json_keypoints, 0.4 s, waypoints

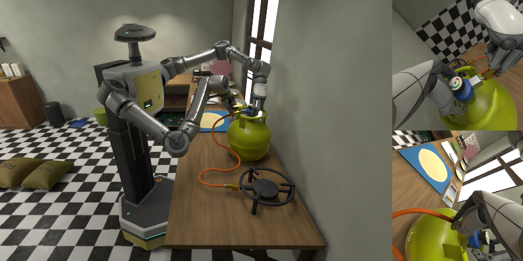R 558 134 284, 39 11 -91, -27 96 0, 0, tips 17 39 135, 18 61 137, 7 48 68, -11 46 61. L 665 177 295, -10 -3 -99, -31 95 0, 63, tips 12 -11 134, 25 -90 135, 7 -90 135, -11 -43 71. Base. Camera 816 -849 732, -38 79 -49, 90 43 -3
{"right": {"points": [511.0, 120.0, 393.7, 561.1, 124.0, 284.3, 555.6, 143.3, 284.4], "thumb": [16.6, 38.9, 134.8], "index": [17.7, 61.0, 136.9], "middle": [7.0, 48.4, 67.7], "ring": [-10.6, 46.4, 60.5]}, "left": {"points": [676.7, 181.5, 414.5, 652.2, 216.7, 295.1, 678.0, 138.0, 295.3], "thumb": [12.1, -11.2, 133.8], "index": [25.2, -90.2, 135.1], "middle": [6.8, -90.2, 135.1], "ring": [-10.9, -43.3, 71.4]}, "base": [0.0, 0.0, 0.000]}

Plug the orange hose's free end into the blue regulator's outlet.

{"right": {"points": [511.2, 122.4, 398.7, 561.2, 126.7, 289.2, 555.5, 146.0, 289.2], "thumb": [23.9, 87.9, 105.1], "index": [29.1, 8.3, 101.8], "middle": [7.0, 47.9, 68.1], "ring": [-10.6, 45.9, 60.4]}, "left": {"points": [677.1, 181.7, 414.3, 654.1, 212.0, 294.8, 676.7, 143.1, 295.0], "thumb": [13.2, -16.2, 133.8], "index": [25.2, -85.2, 135.2], "middle": [6.8, -85.2, 135.1], "ring": [-11.1, -43.3, 71.6]}, "base": [0.2, 0.1, 0.000]}
